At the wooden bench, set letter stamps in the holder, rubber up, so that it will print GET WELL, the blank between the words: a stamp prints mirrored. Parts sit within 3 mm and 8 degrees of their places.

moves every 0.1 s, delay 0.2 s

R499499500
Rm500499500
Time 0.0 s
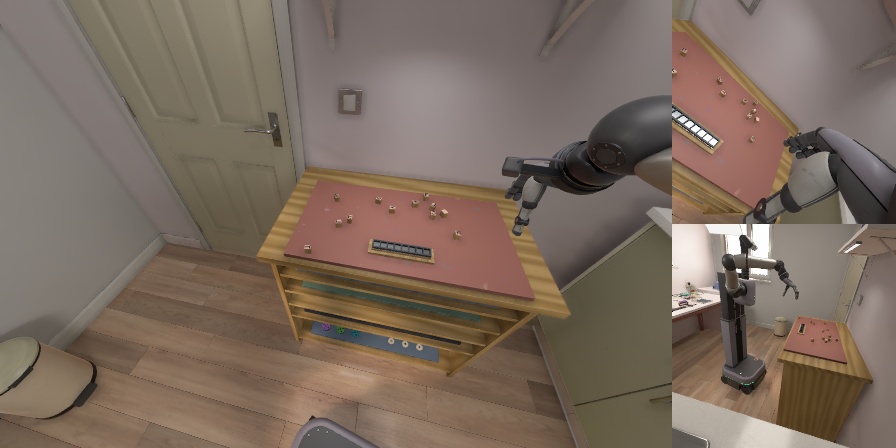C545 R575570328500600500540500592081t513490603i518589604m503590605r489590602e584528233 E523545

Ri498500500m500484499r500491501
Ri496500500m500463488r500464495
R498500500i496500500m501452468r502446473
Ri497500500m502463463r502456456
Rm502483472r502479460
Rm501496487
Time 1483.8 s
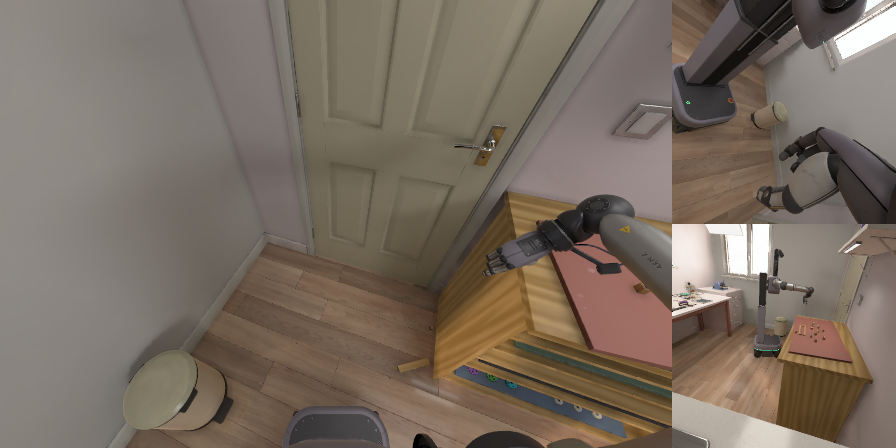C548 R588618321494598520404500471025t513513605i513565606m506536562r492533556e604571250 E500548

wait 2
R497502500499498498500
R494506500496495494500
R490512499493490489500
R486519499490485484500
R483525497487479479500
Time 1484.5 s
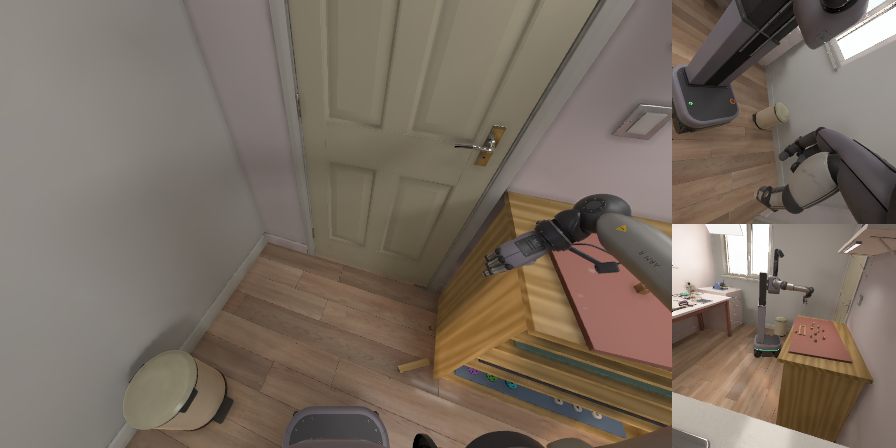C548 R588619321496598518405502469025t513513605i513565606m506536562r492533556e604570251 E500548

R482530495484474475500
R482533493482469472500
R482534491481465471500
R483533490480462470500e461487556
R485532490480461471500e455492556
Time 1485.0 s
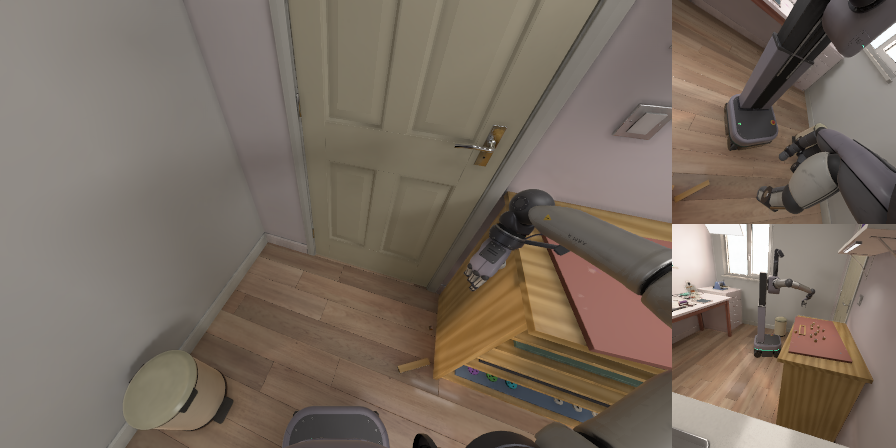C548 R582630319523597502423519440025t513513605i513565606m506536562r492533556e598563266 E500548

R486529491481461472500e450495553
R487525492482461475500
R487521493484463478500
R487518495486467481500e455509533
R488515496488472484500e460510526
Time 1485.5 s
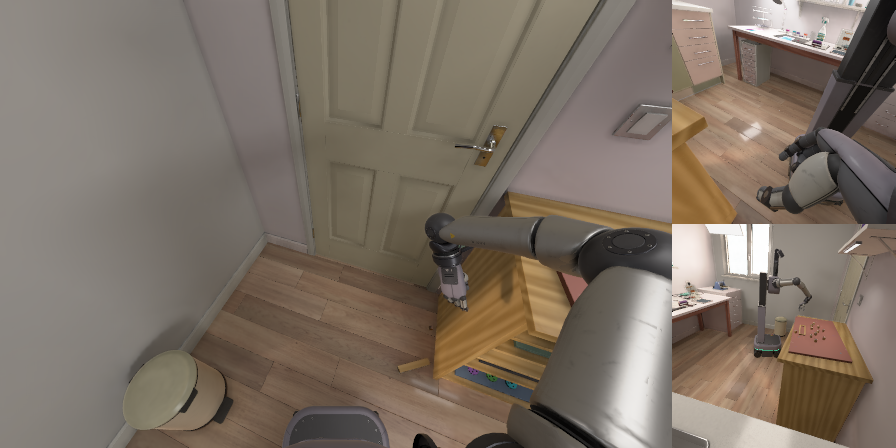C548 R578643315561579500477518404025t513513605i513565606m506536562r492533556e580559288 E500548

R490511497491478488500e467508519
R493507498494485492500e477505512
R495503498497491496500
R497501499
hold
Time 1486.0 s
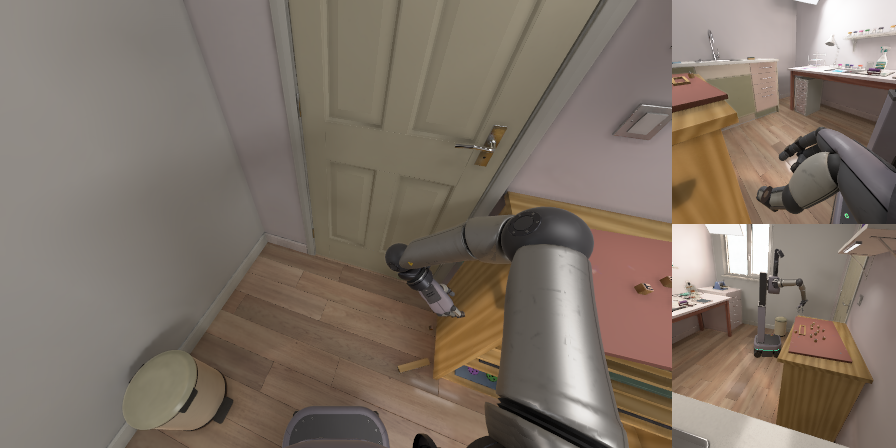C548 R574649314575565515518501402025t513513605i513565606m506536562r492533556e564563299 E500548

hold
hold
R499500500
R499503500e501504500
R499507500e501509500
R499512499e501514499
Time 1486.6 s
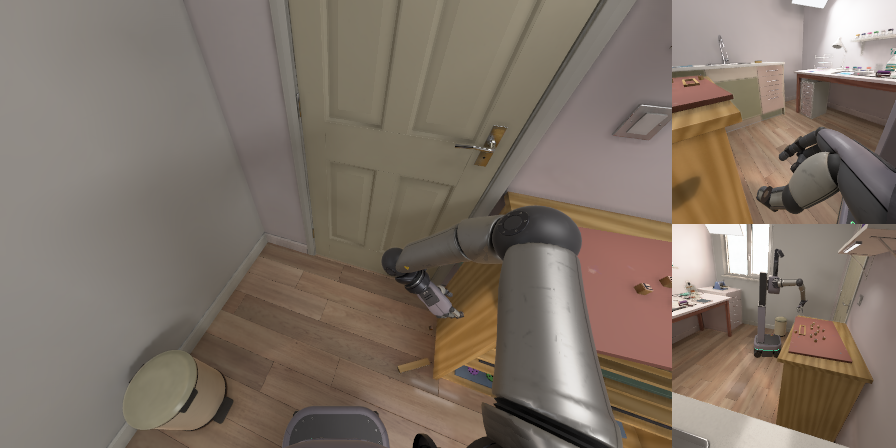C548 R574649315575564517522500402025t513513605i513565606m506536562r492533556e563563300 E500548

R499517499e500518499
R500522499e500523500
R499526499e499526501
R499530500e498530502
R499530500e498530501
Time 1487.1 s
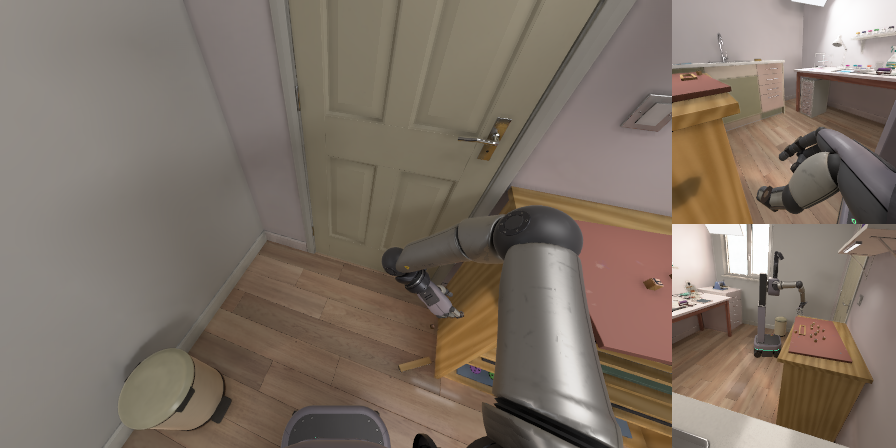C548 R574649315575564517522500402025t513513605i513565606m506536562r492533556e563562300 E500548

R499529500e499529501
R499525499e500526500
R499524499e500525500
R499523499e500525500
R500524499e500525500
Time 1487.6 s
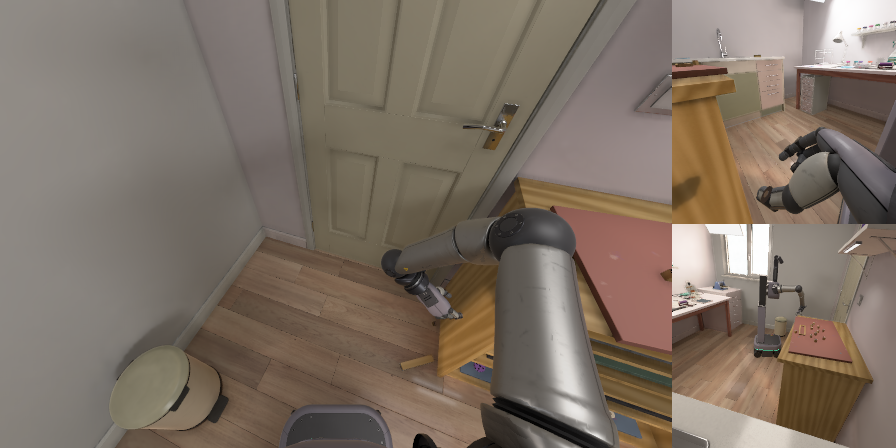C548 R574651315575564517522500402025t513513605i513565606m506536562r492533556e562563300 E500548

R500524499e500525500
R499524500e500526500
R499525500e500527500
R499527500e500528500
R499528499e500529500
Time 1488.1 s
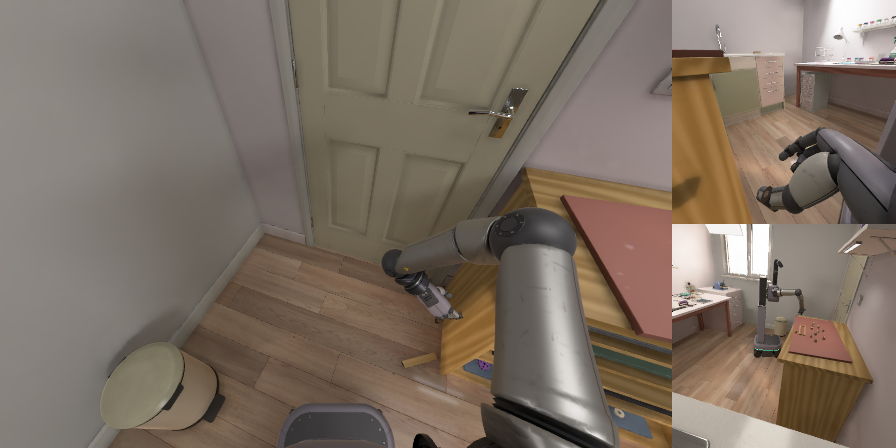C548 R574651315575564517522500402025t513513605i513565606m506536562r492533556e562563300 E500548

R499527499e500528500
R499527499e500528500
R499526500e500527500
R500527500e500528500
R500527500e500528500
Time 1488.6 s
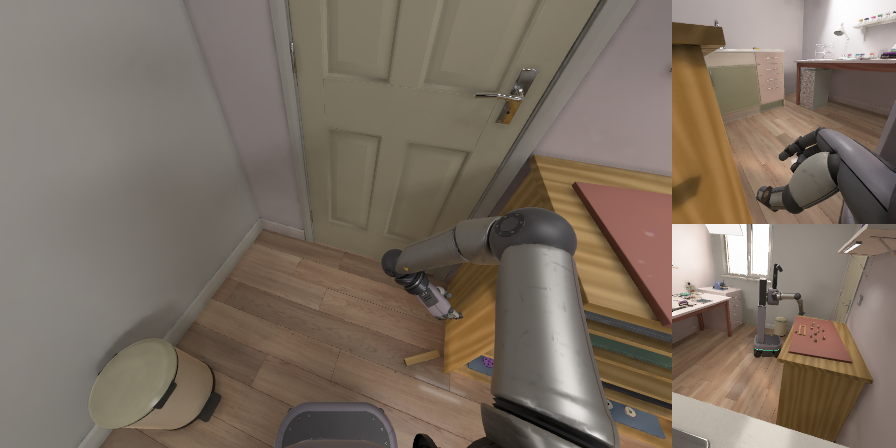C548 R574651315575564517522500402025t513513605i513565606m506536562r492533556e562563300 E500548

R499528499e500528500
R499526499e500527500
R499525499e500526500
R499525500e500526500
R500525500e500526500
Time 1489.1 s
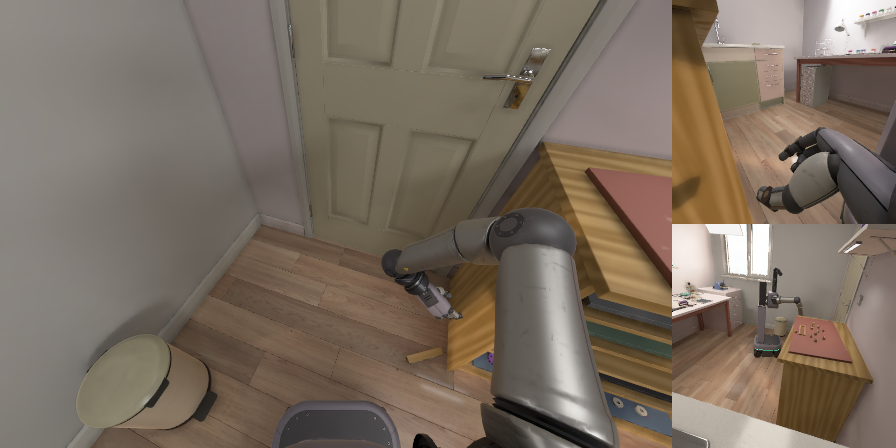C548 R574651315575564517522500402025t513513605i513565606m506536562r492533556e562563300 E500548

R499525500e500526500
R499525499e500526500
R499525499e500526500
R500525499e500526500
R500524500e501526500
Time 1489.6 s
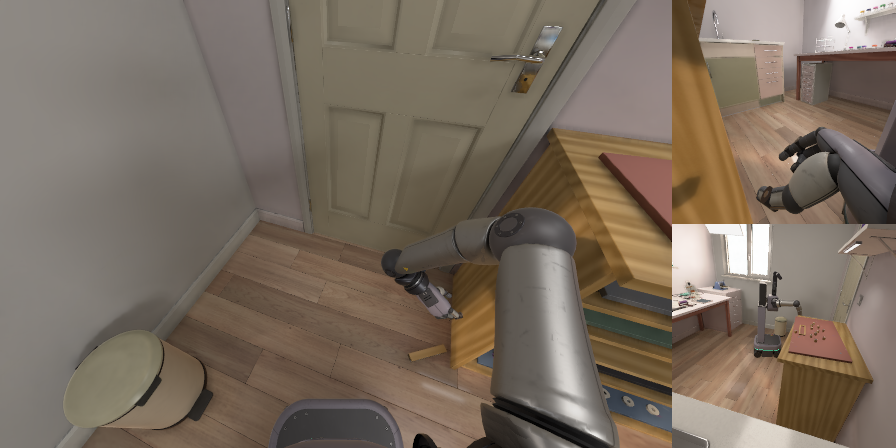C548 R574651315575564517522500402025t513513605i513565606m506536562r492533556e562563300 E500548

R500522500e500524500
R499521500e501523499
R499520499e501522499
R499517499e501519499
R499512499e501514499
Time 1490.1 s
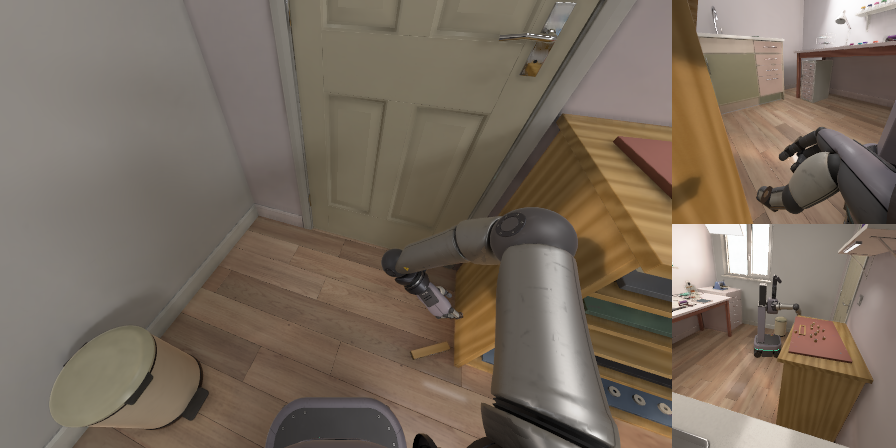C548 R574650315575564517522500402025t513513605i513565606m506536562r492533556e562563300 E500548

R499507500
hold
hold
hold
hold
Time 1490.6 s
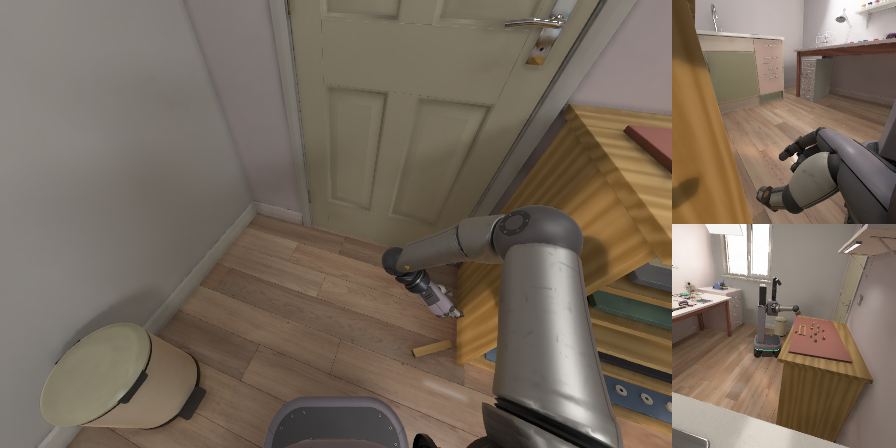C548 R574649315575564517522500402025t513513605i513565606m506536562r492533556e563563300 E500548

R500502499
R500506499e500506500
R500510499e500511500
R499515500e500516500
R499519500e500520500
R499524500e500525500
R500528500e499529501
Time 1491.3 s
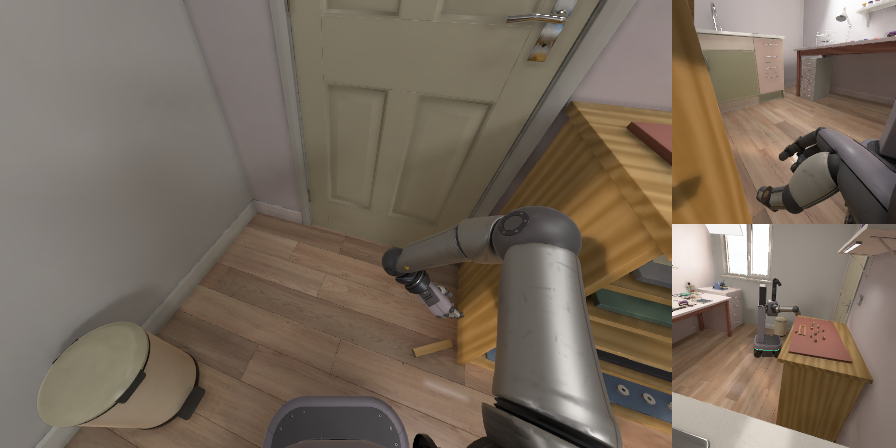C548 R574649315575564517522500402025t513513605i513565606m506536562r492533556e563563300 E500548

R500531500e499531501
R500530499e499530501
R499528499e499528500
R499527499e500528500
R499527500e500528500
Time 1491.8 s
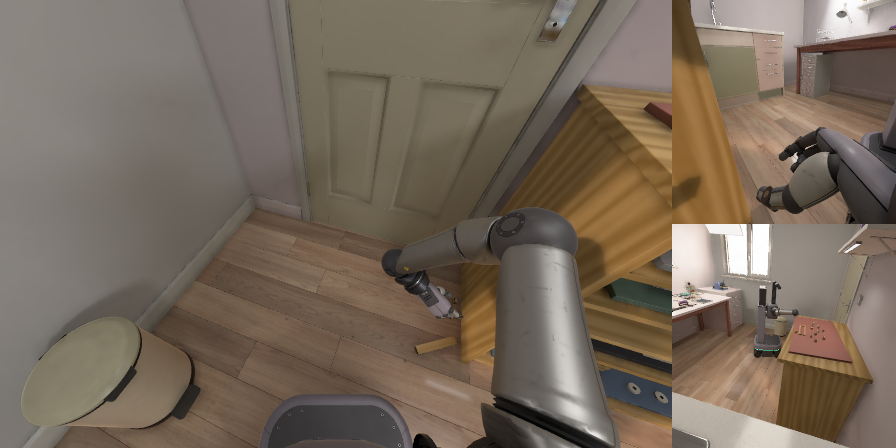C548 R574651315575564517522500402025t513513605i513565606m506536562r492533556e562564300 E500548

R500527500e500528500
R500527500e500528500
R500527500e500528500
R499526500e500527500
R499525500e500526500
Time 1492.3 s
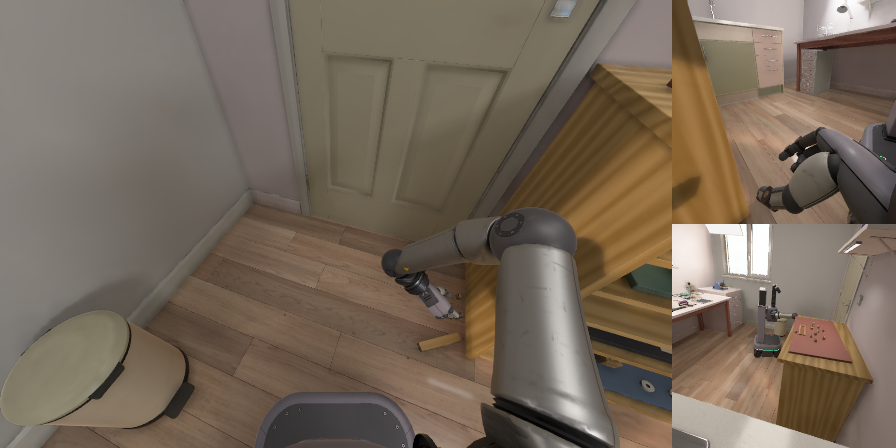C548 R574651315575564517522500402025t513513605i513565606m506536562r492533556e562564300 E500548

R499524499e500525500
R500524499e500525500
R500526499e500526500
R500526500e500527500
R500527500e500528500
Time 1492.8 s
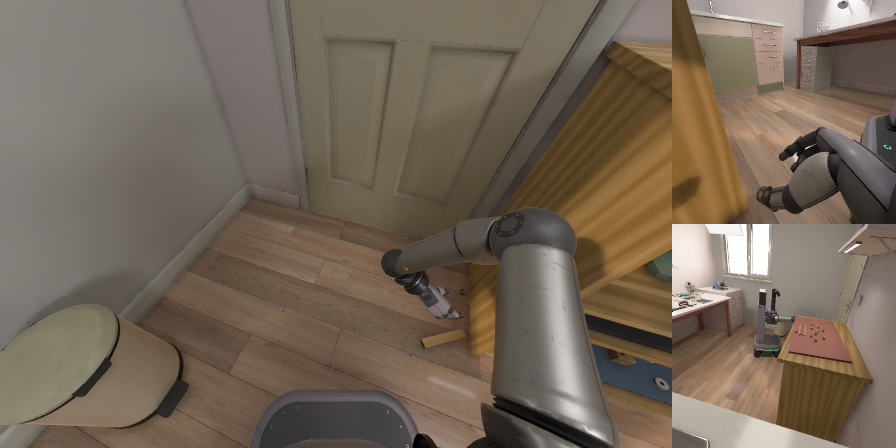C548 R574651315575564517522500402025t513513605i513565606m506536562r492533556e562564300 E500548

R500527500e500528500
R499526500e500527500
R499524500e501526500
R499523500e500524500
R500524500e500525500
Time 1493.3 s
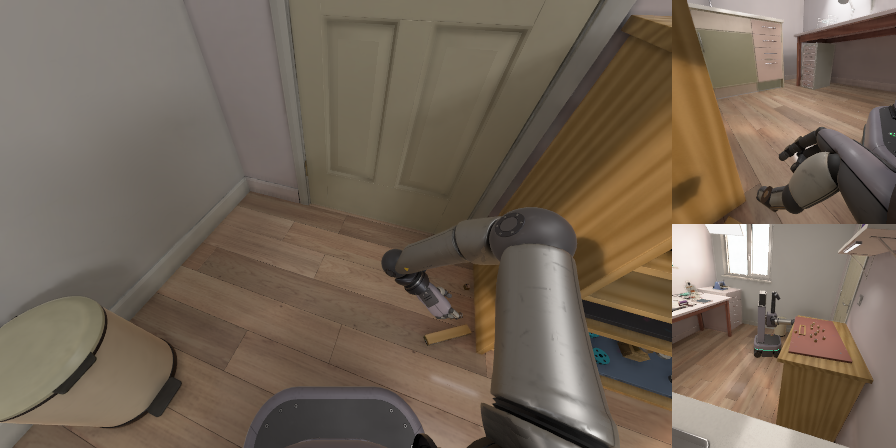C548 R574651315575564517522500402025t513513605i513565606m506536562r492533556e562564300 E500548

R500525500e500526500
R500525500e500526500
R500524499e500525500
R500525499e500525500
R499523499e500524500
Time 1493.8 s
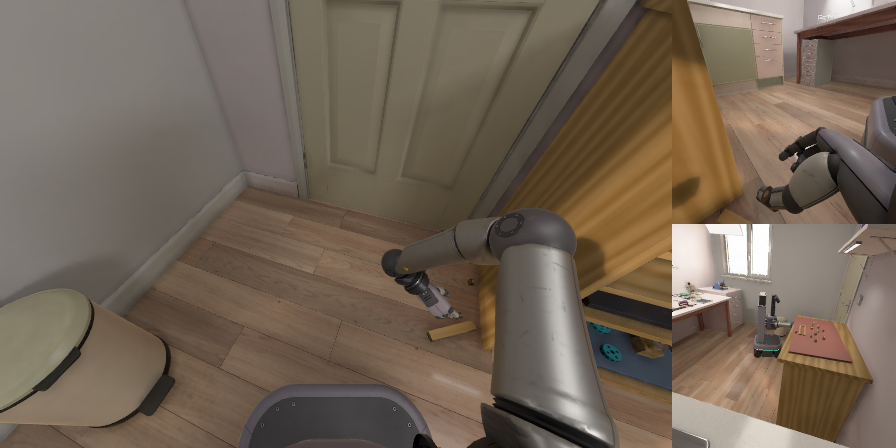C548 R574651315575564517522500402025t513513605i513565606m506536562r492533556e562565300 E500548

R499523500e500524500
R499522500e500524500
R500524500e500525500
R500523500e500524500
R500520500e501522499
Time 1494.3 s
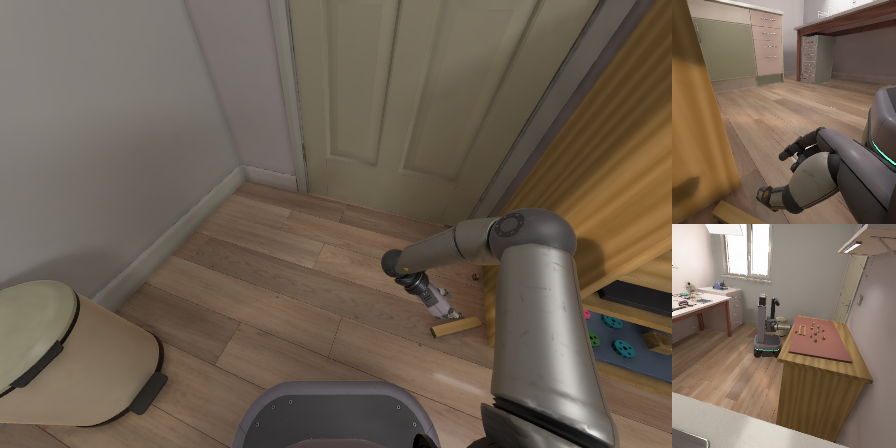C548 R574651315575564517522500402025t513513605i513565606m506536562r492533556e562564300 E500548

R500516500e502518498
R500511500
R500506500
hold
hold
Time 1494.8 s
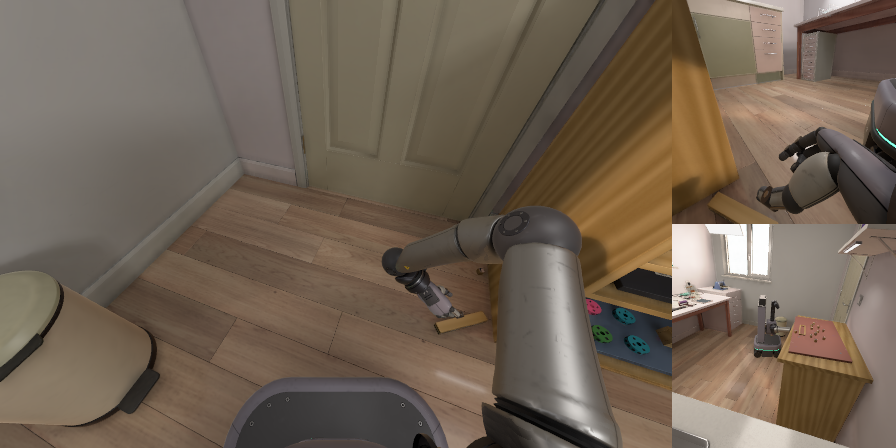C548 R574649315575564517522500402025t513513605i513565606m506536562r492533556e563563300 E500548

hold
hold
R498511499t500494500i500506500
R497524499t500490500i500510500
R497543499
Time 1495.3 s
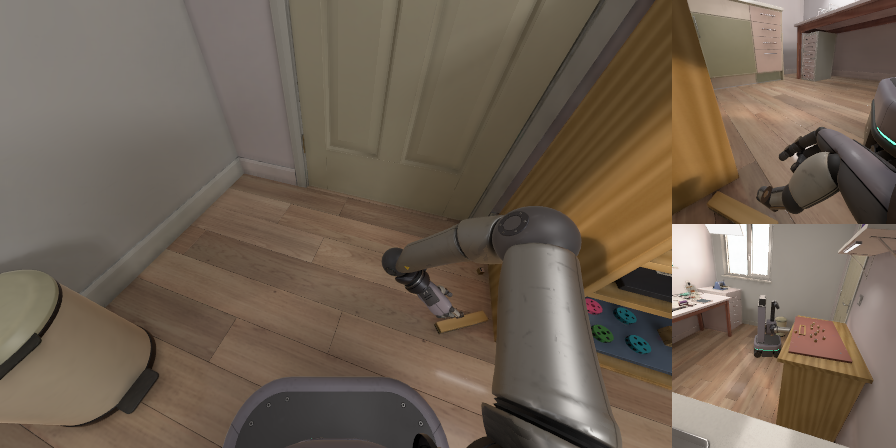C548 R574650315575564517522500402026t513513605i513565606m506536562r492533556e563563300 E500548

R498557499
R501568500
R503571500500500500500
R505564500
R504551500
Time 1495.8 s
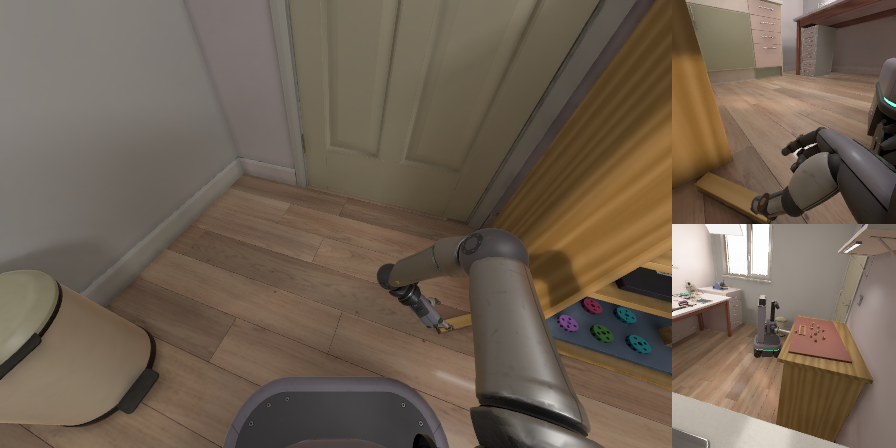C548 R573671315575564516522500402040t513503605i512575606m506536562r492533556e558578303 E500548

R503532500
hold
hold
hold
hold
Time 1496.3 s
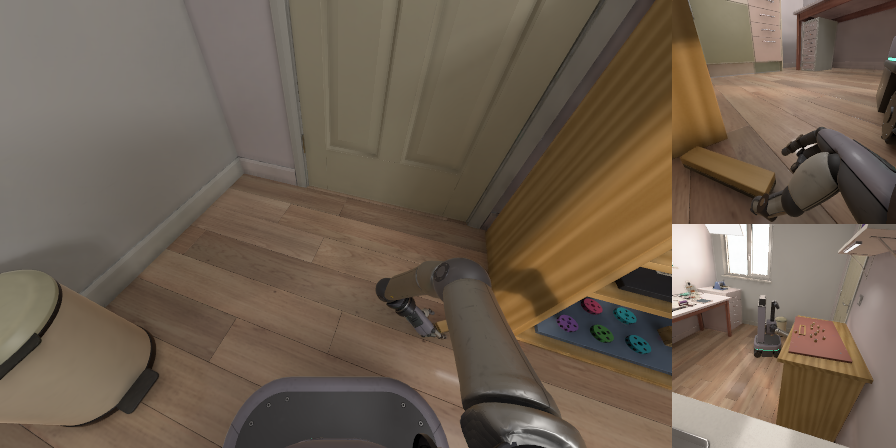C548 R575687315575564516522500402040t513503605i512575606m506536562r492533556e552596301 E500548

hold
hold
R501499501
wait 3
R504507500499500502500t500503500i500498500
R508514501499500504500t500509500i500491500
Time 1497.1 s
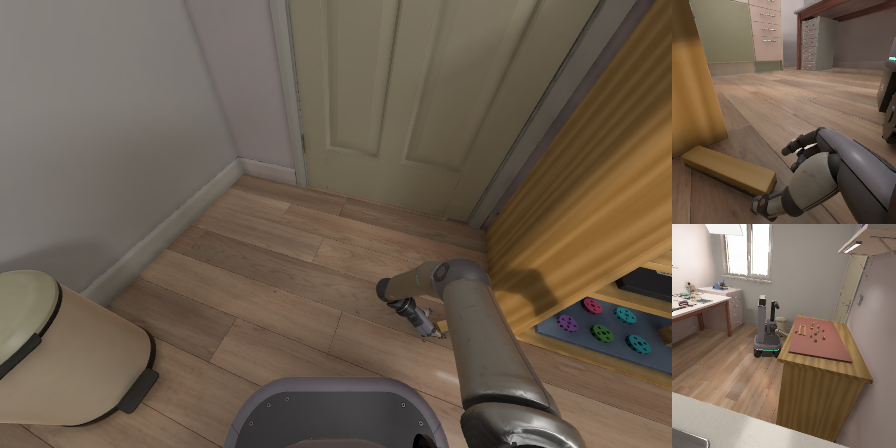C548 R575687315575564517522500402040t513503605i512575606m506536562r492533556e552597301 E500548

R511520501499500506500t500504500i500498500m500500499r500500499
R512520502499500507500t500501500m499500500
R511518501499500507500t500502500i500498500
R510514501499500506500i500498500
R507508501499500504500t500503500
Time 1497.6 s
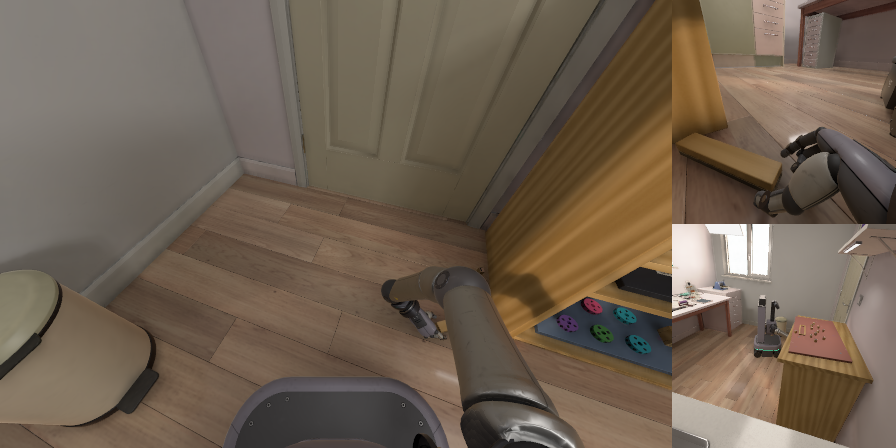C548 R578694315570569515522500402034t513508605i512572606m505536562r492533555e553601300 E500548

Rt500503500i500498500r500500501
R502500501r500501500
R501499500500500501500t500506499i500493499m501500498r500501498
Rt500501500i500500499m501500500r500501500
R500499500i500500499r500500501
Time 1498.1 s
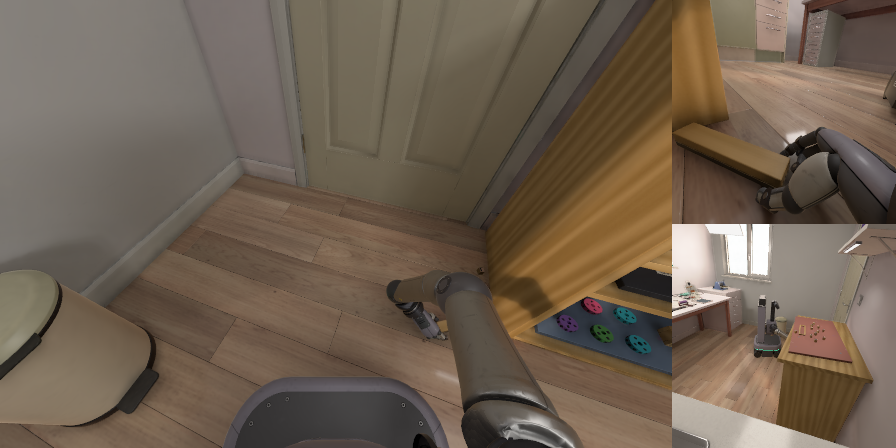C548 R581697316567573514521500402028t513512605i513568606m505536562r492534555e555603298 E500548

Ri500502500m500500501
Rt500499500
Rt500505500i500492501
Ri500490500
Rt500505500i500495500
Rt500505500i500495500
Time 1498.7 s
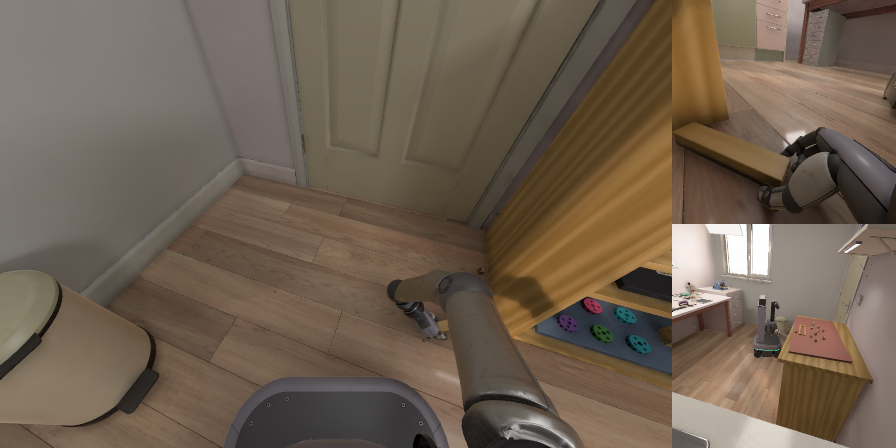C548 R581697316566573514521500402023t513514605i512563606m505536562r492534556e555603298 E500548

Rt500501500i500499500
Rt500505499i501493499r500500499
Rt501511498i502488497m500500498r500500497
Rt501516496i502484495m500500497
hold
Rt501517496i502484496m500500497r500500498
Rm500500497r500500498
Rr500500498
Ri502484495m500500497r500500498
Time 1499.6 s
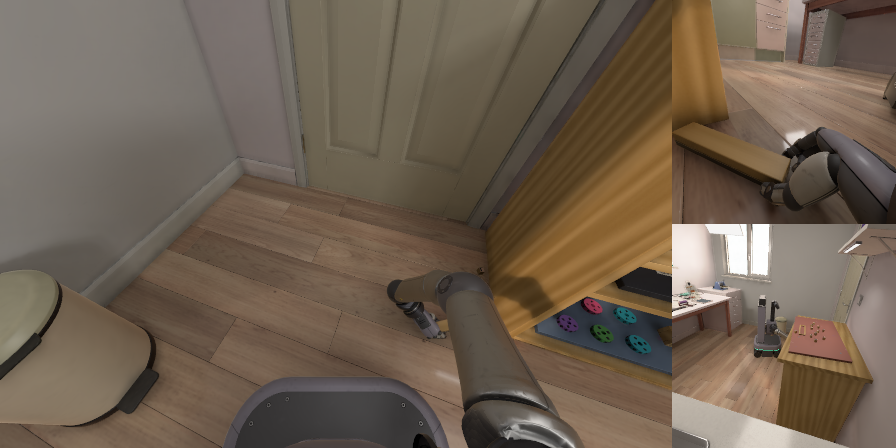C548 R581697316566573514521500402016t513518604i513557605m506536558r492534552e555603298 E500548

hold
Rt502516496m500500497r500500498
R500497500
R500495500
R501490500m500501499r500501498
R502485500
R504478501
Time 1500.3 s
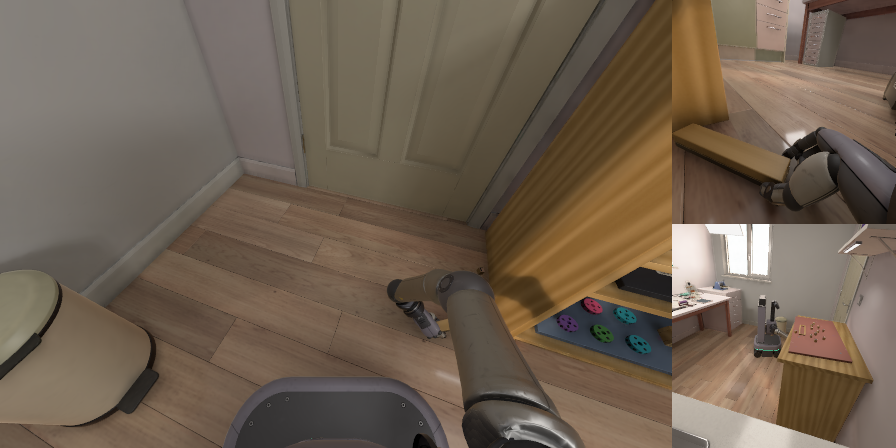C548 R581697316566573514522500402016t513518605i512557605m506536554r492534549e555602298 E500548

R506472502
R509467503
R513465503
R516464503
R519464504
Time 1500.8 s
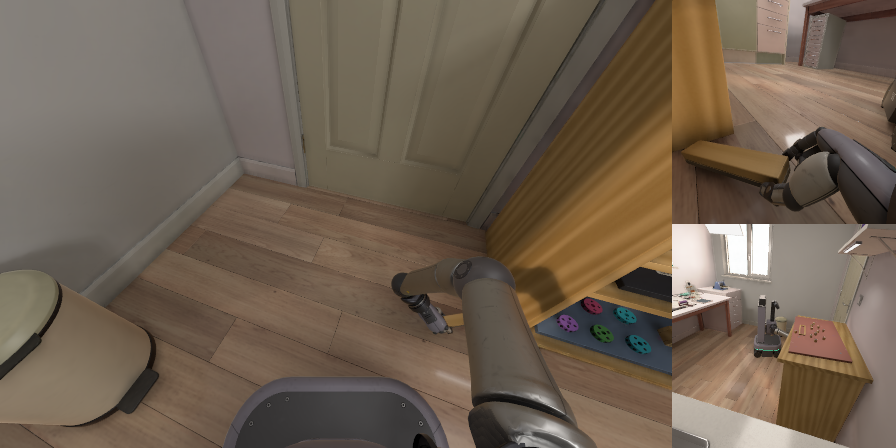C548 R583686316566573515522500402017t513518605i512557605m506537553r492535547e560593300 E500548

R521467505
R522470505
R522475505
R520479504
R516484503
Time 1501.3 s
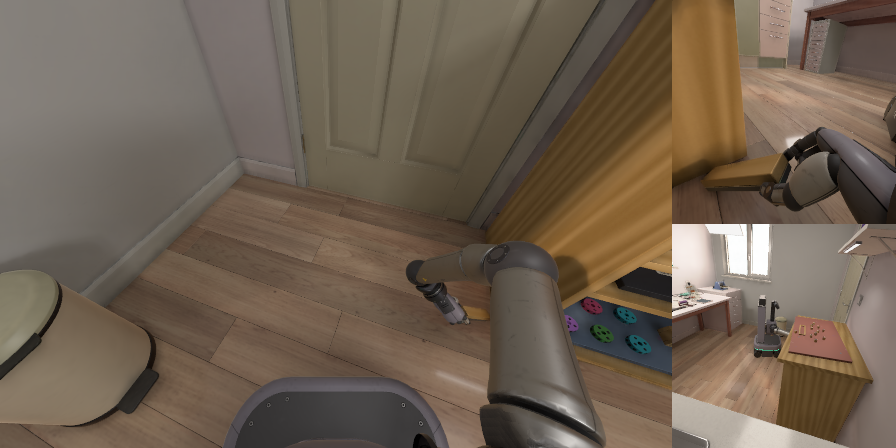C548 R591673318566573515521500402017t513518605i512557605m506537553r492535547e567581299 E500548

R512488502
R507489502
R501488500
R494483499
R489479498
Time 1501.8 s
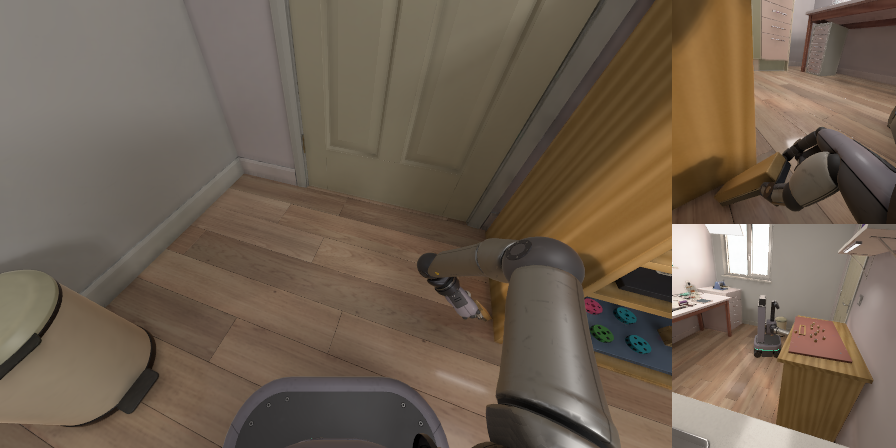C548 R597667319566573514521500402017t513518605i512557605m506537553r492535547e571576297 E500548

R483476496
R479477495
R479481495
R483486496
R489492498
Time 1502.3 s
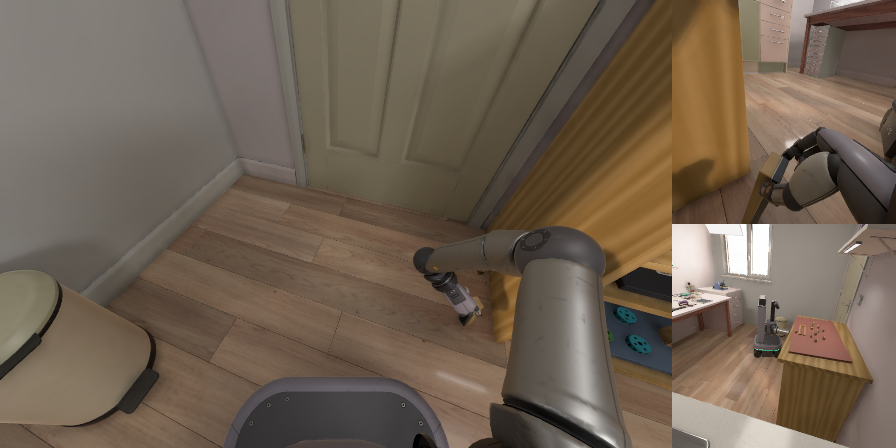C548 R591659318566573515521500402017t513518605i512557605m506537553r492535547e572569296 E500548

hold
hold
hold
hold
R497496500500501501500
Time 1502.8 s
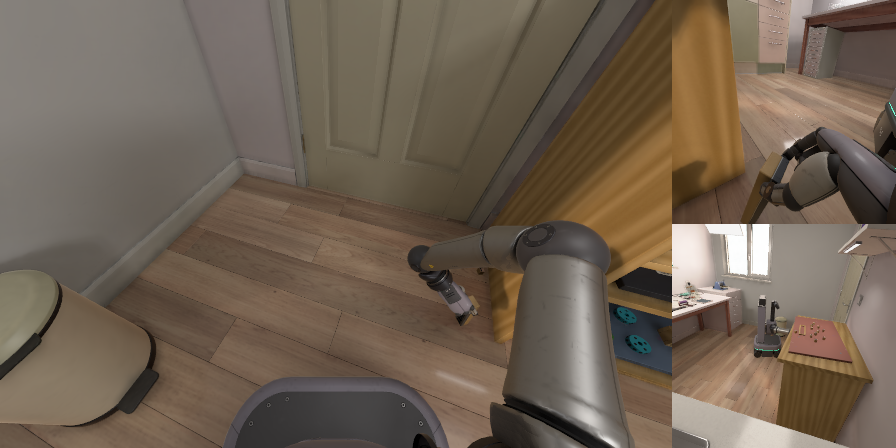C548 R587656317566573514521500402017t513518605i512557605m506537553r492535547e571566296 E500548

R495492500499503503500
R491486500499505505500
R489481501499507508500
R486476501499509510500
R484473501499511512500
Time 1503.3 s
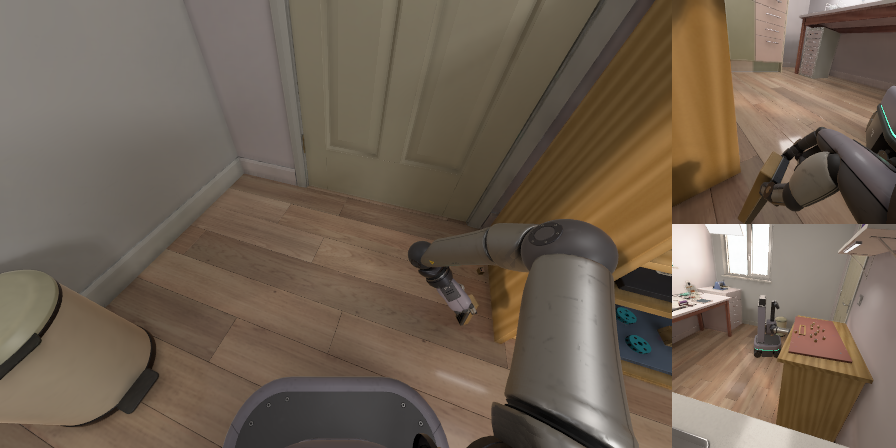C548 R585654317564576511518500402017t513518605i512557605m506537553r492535547e572565296 E500548

R482470501499512513500
R480467501499513515500
R478464502499514516500
R477462502500515517500
R477461501501516517500
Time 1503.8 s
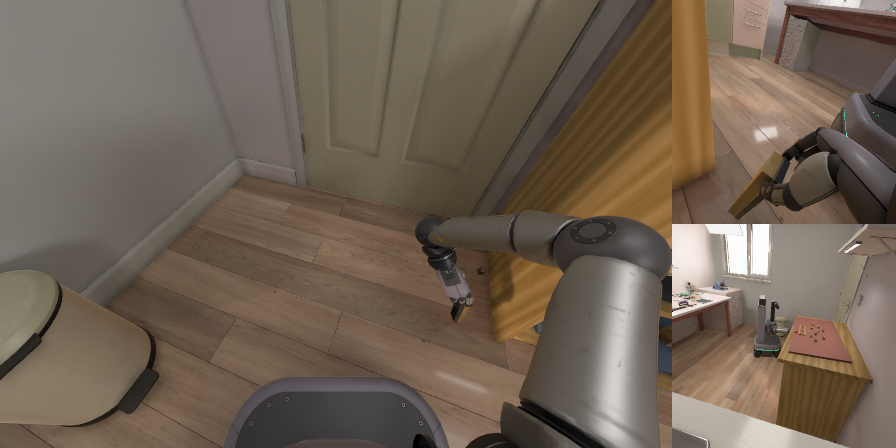C548 R578642317549587501501500400017t513518605i512557605m506537553r492535547e577559291 E500548

R476460500502516518500
R476460500503516518500
R476460500504516518500
R476461500504516517500
R477462499505516517500
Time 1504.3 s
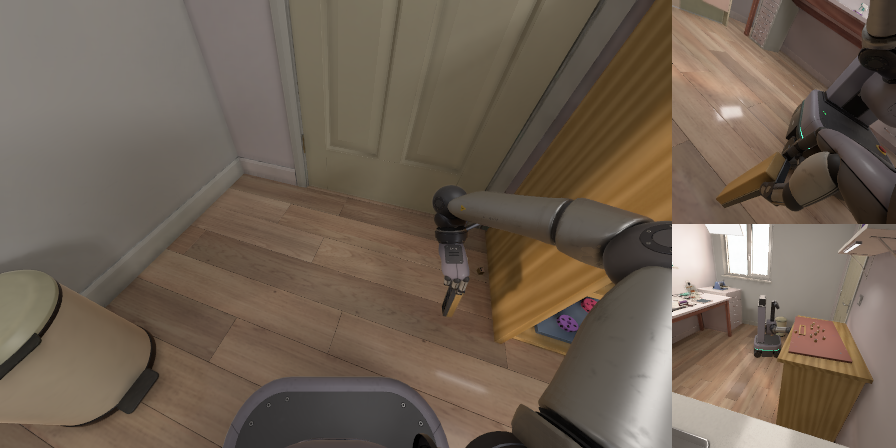C548 R567627318525597495478500402017t513518605i512557605m506537553r492535547e583553284 E500548

R478464499506515516500
R479466499506515515500
R480468499506513514500
R481470499506512512500
R483474499506511511500t500517496r500501500
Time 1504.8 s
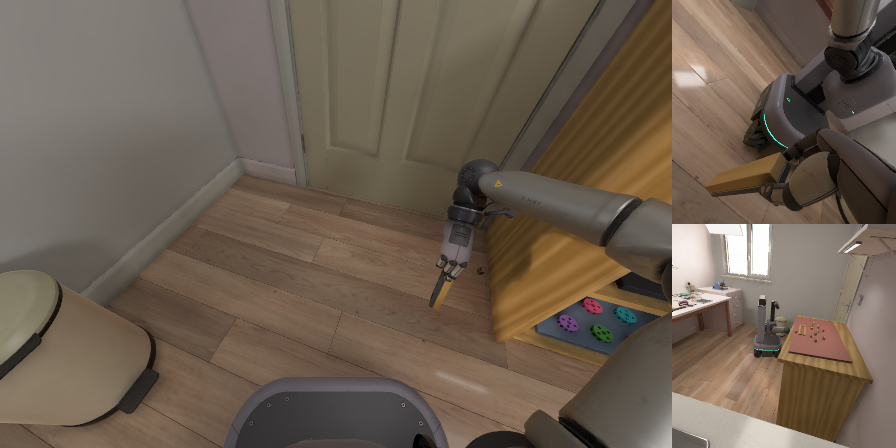C548 R557612318501600500457500410017t513518605i512557605m506537553r492535547e589550275 E500548

R486478499505509509500
R490483499504507507500
R492488499503505505500
hold
R497496500
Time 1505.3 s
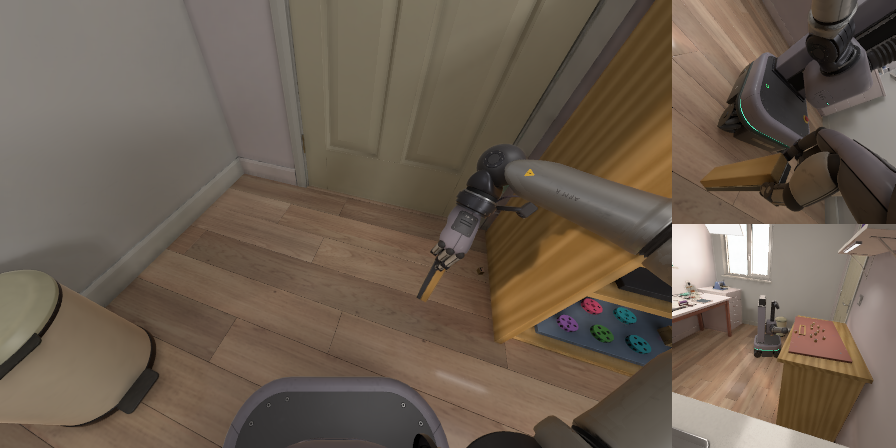C548 R550602318487599509445500417017t512518605i512557605m506537553r492536547e593550268 E500548

hold
hold
hold
hold
R500497499
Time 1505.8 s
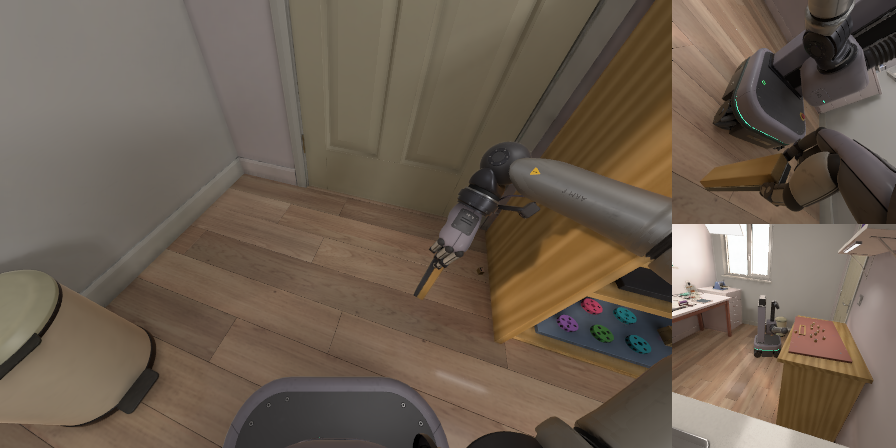C548 R549601318486598510443500418017t512518605i512557605m506537553r492536547e594550267 E500548

R500494499
R500489500e500492500
R500485500e500486500
R500480500e500480500
R500477500e500477500
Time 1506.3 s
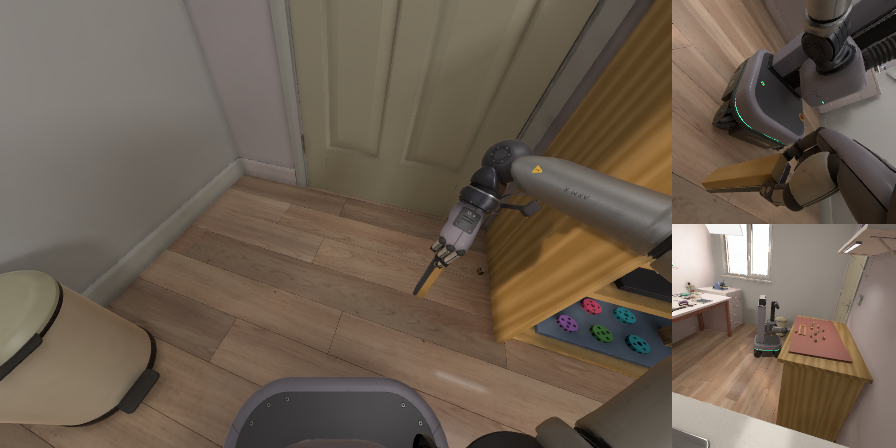C548 R549600318486598510443500418017t512518605i512557605m506537553r492536547e594551267 E500548

R499472500e500474500
R499468500e500472500
R499467500e500471500
R500468500e500471500
R500469499e500471500
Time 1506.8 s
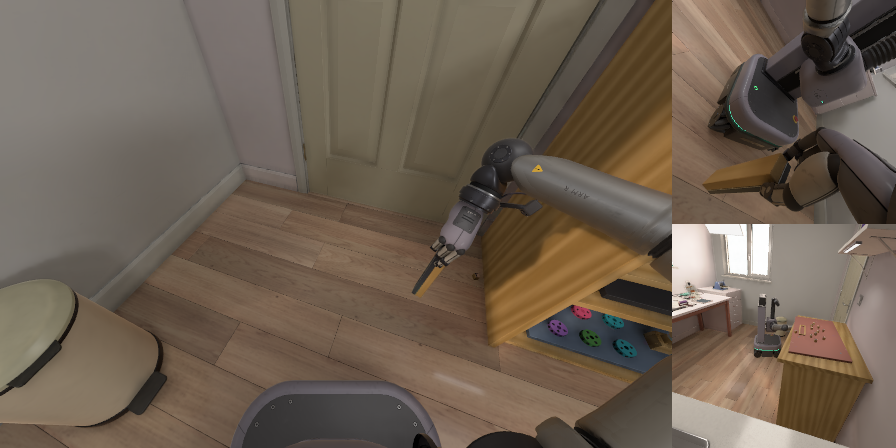C548 R549599318486598510443500418017t512518605i512557605m506537553r492536547e594551267 E500548

R500471499e500471500
R499470499e500471500
R499470500t501516496i502486496e500471500
R499470500e500471500
R500470500e500471500
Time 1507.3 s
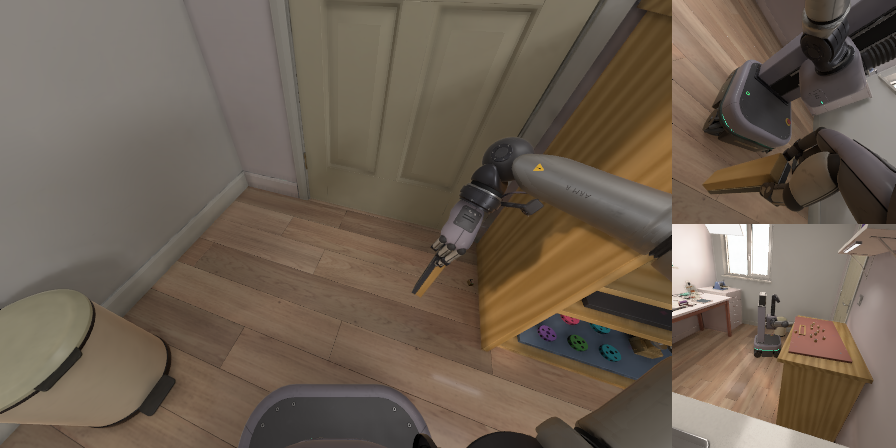C548 R549599318486598510443500418017t512518605i512557605m506537553r492536547e594551267 E500548

R500470500e500471500
R500471500e500472500
R499471500e500472500
R499472499e500472500
R499471499e500472500
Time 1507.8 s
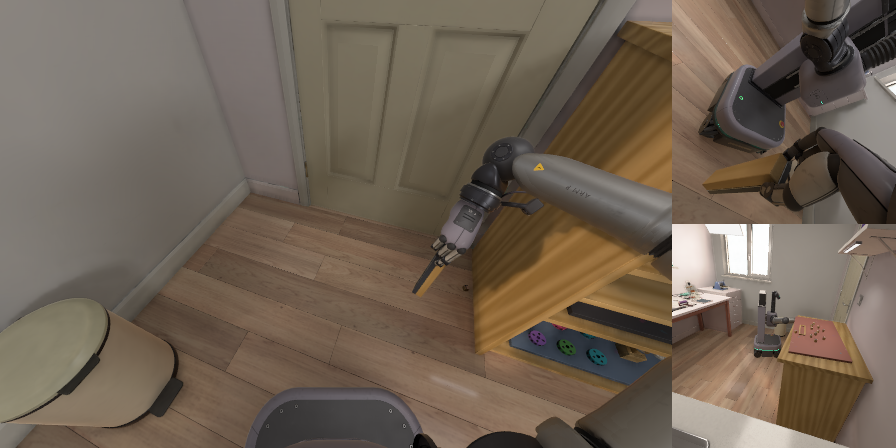C548 R550599318486598510443500418017t512518605i512557605m506537553r492536547e593551267 E500548

R500472499e500473500
R500473500e500474500
R500472500e500474500
R499473500e500474500
R499473500t502517496i503485496e500474500
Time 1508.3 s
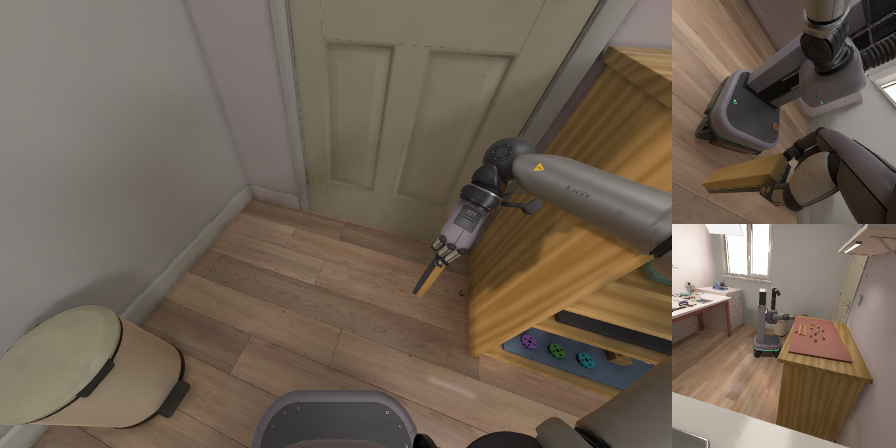C548 R550599318486598510443500418017t512518605i512557605m506537553r492536547e593551267 E500548

R499473500e500474500
R499472500e500474500
R499473499e500474500
R500474499e500474500
R500474499e500474500
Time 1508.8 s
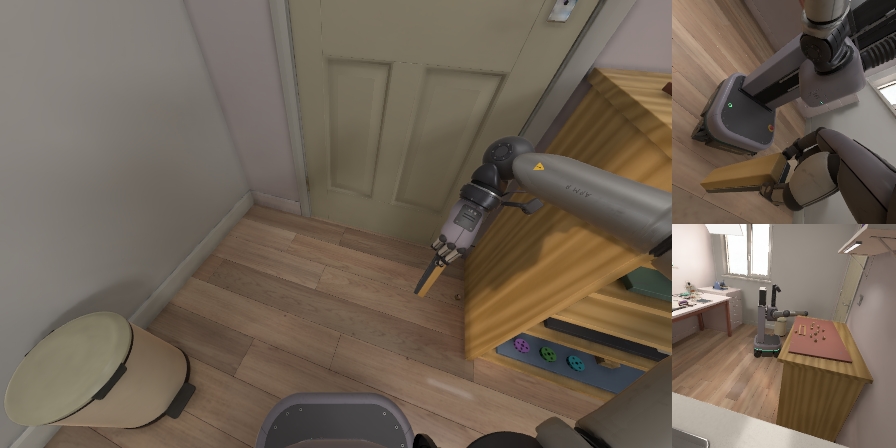C548 R549599318486598510443500418017t513518605i514557606m506537553r492536547e593551267 E500548

R500473500e500474500
R499473500e500474500
R499473500e500474500
R499473500e500474500
R499473499e500474500
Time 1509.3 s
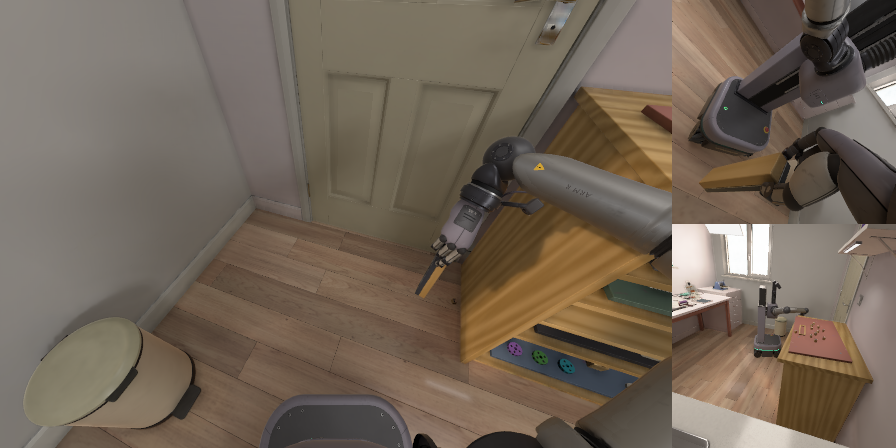C548 R549599318486598510443500418017t513518605i514557606m506537553r492536547e593551267 E500548

R499473499e500474500
R499475499e501475500
R499478500e501475501
R500483500e501480501
R499488500e500486500
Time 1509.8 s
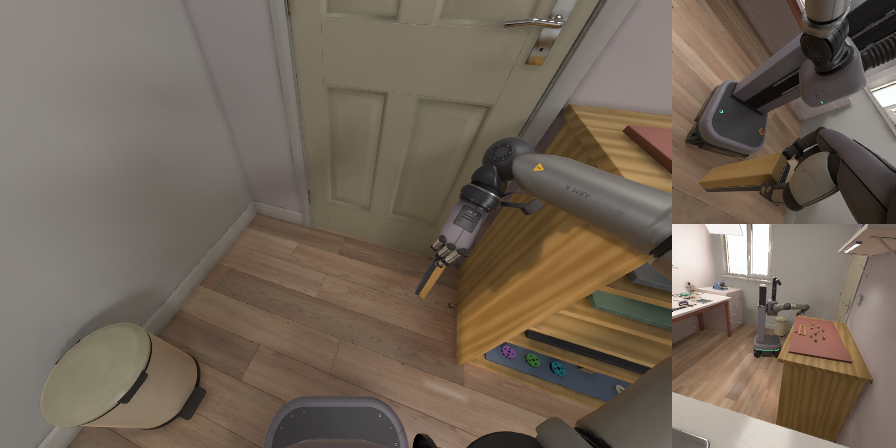C548 R549599318486598510443500418017t513518605i514557606m506537553r492536547e593551267 E500548

R499493499
Rt503517496
hold
hold
hold
